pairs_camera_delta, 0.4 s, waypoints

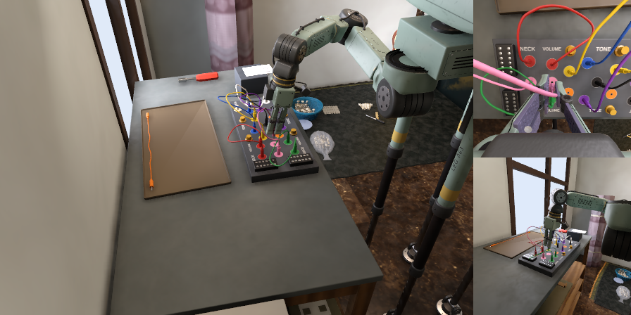R 111 -92 1118, -12 79 60, -16 -61 77, 10. Base. Camera 728, -5 -78 -63

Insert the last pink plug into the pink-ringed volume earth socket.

position x=+1 y=+7 z=+5 grip=-5
